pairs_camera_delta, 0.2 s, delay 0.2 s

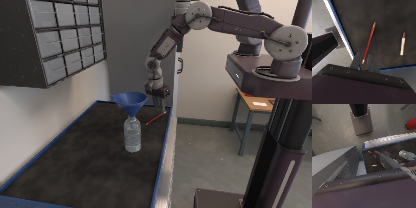R 114 -270 893, -1 91 42, -16 42 -89, 110. L 21 29 950, 13 80 59, -80 -26 54, 26. Camera 1435, 1 -91 -42

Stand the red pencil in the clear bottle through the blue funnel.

R: rotation rx=+0.0 ry=+0.0 rz=+0.1 | L: position x=+18 y=-9 z=+34 rotation rx=+8.3 ry=+2.9 rz=-5.4
